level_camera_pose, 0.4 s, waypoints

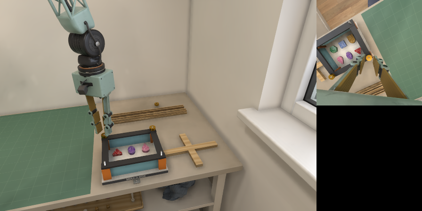R -235 484 697, 0 100 0, -92 0 39, 34. Base. Camera 1404, -1 48 87, 100 3 0
R441621424500600500408500539034 B500500500

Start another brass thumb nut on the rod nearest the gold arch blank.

R439619435500600500401500511040
